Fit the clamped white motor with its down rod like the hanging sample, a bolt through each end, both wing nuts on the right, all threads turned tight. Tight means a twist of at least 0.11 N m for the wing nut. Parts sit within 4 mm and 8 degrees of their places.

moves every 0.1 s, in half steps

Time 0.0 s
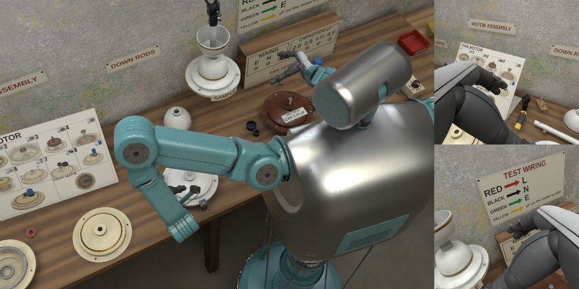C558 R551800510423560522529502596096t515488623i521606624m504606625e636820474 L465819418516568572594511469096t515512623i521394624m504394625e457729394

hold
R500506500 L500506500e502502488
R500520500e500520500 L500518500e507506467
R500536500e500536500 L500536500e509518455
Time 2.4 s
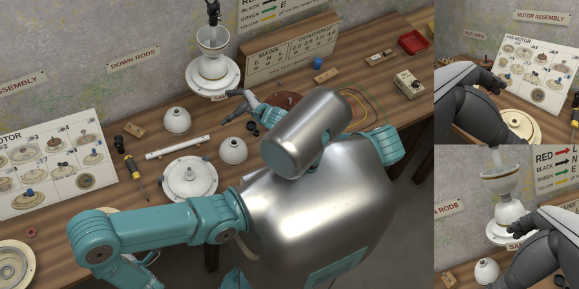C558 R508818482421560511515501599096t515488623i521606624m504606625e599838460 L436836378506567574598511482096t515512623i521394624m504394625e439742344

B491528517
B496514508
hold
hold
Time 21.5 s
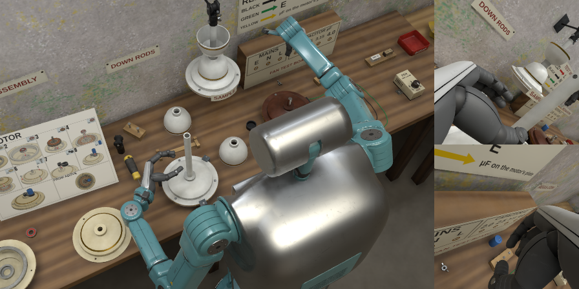C558 R574839566500600500556500583012t517527606i517567608m506544574e602804487 L470849452589503546546501411045t515484624i521421626m504427624e475845347

Lt500522500i495477498m501529462
Lt501522498i496479497m502521457
Lt500515497i497487497
Lt500508498m501501488
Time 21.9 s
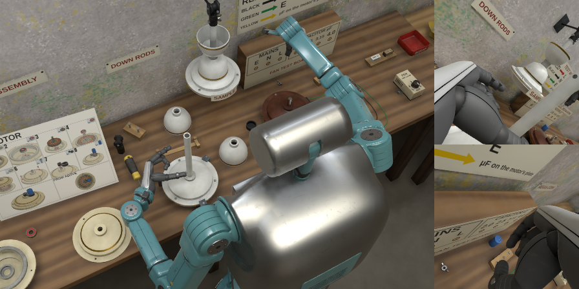C558 R574839566500600500556500583012t517527606i517567608m506544574e602804487 L470849452589503546546501411068t515509624i516395624m506456579e475845347

Lm500500496
hold
hold
hold
L495498509499502506500t500490502i500511502
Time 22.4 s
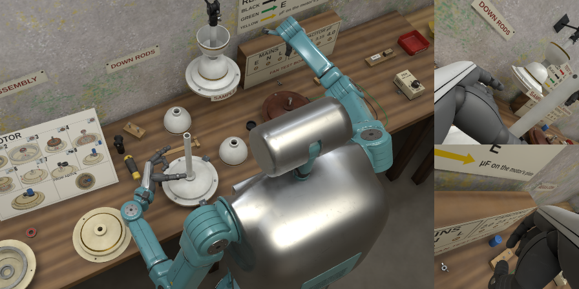C558 R574839566500600500556500583012t517527606i517567608m506544574e602804487 L470849452589503546546501411072t515512623i515395624m506456575e475845347

L488494519496502516500t500484502i500517502
L476490533494504529500t500484501i500517501
L470488545492506541500t500489500i500512500
L465488554490508549500t500490500i500512500
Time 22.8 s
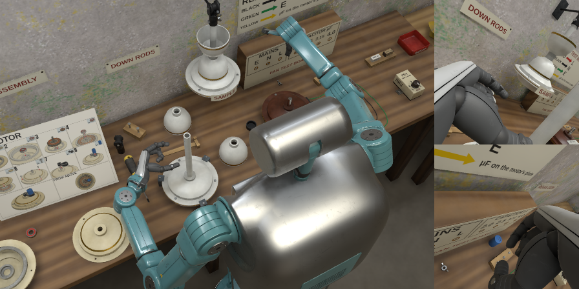C558 R574839566500600500556500583012t517527606i517567608m506544574e602804487 L465848460587526542542508409044t515494625i515415625m506456575e466843352

L463486558488508553500t500488500i500512500
L462484559488508554500t500488500i500512500
L464484560488508554500t500490500i500512500
L464484560488508553500t500491500i500505500
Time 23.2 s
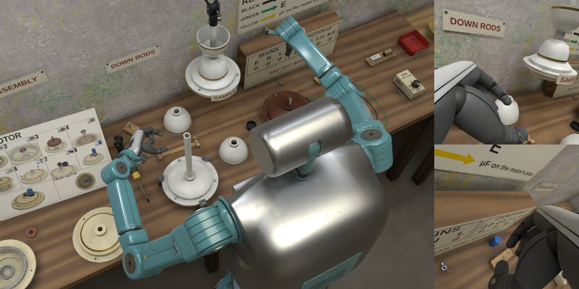C558 R574839566500600500556500583012t517527606i517567608m506544574e602804487 L456846472572561533531514406023t515481625i515429625m506456575e452835365

L465486559490508554500t500491500i500505500
L467486559489508555500t500497499i500506499m500500499
L467488559489508555500t500499500i500502500
L466488561488508553500t500498500i500501500
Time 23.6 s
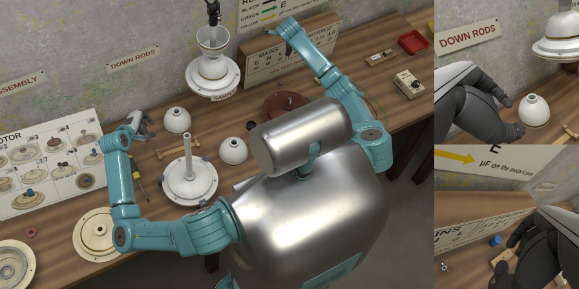C558 R574839566500600500556500583012t517527606i517567608m506544574e602804487 L448845484545586523519516403016t515476624i515433625m506456574e445826379

L469488560488508553500t501491498i501507498m500500499
L469488560489508555500t500498500i500499500m500500501
L469490560489508555500
L469490560490508554500i499496501
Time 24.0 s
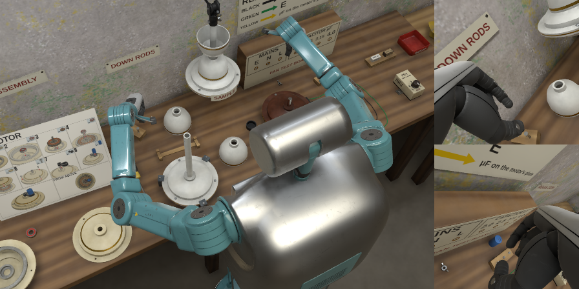C558 R574839566500600500556500583012t517527606i517567608m506544574e602804487 L440843497509599514507513401013t515473624i516433625m506456574e444817395

L469490560490508554500
L470492559489508555500
L471494559490508554500
L473496556489508551500
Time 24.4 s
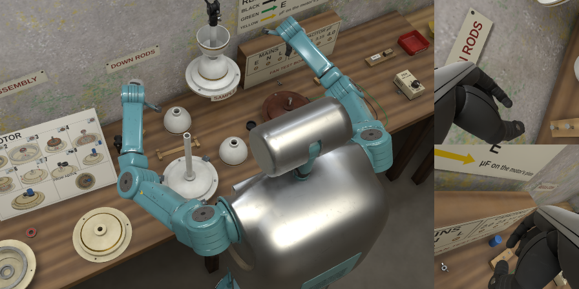C558 R574839566500600500556500583012t517527606i517567608m506544574e602804487 L432841509472596507497506400014t515474625i515433625m506456575e448807409

L474496550489508546500
L480496539493506535500
L487498525497504523500
L494500512
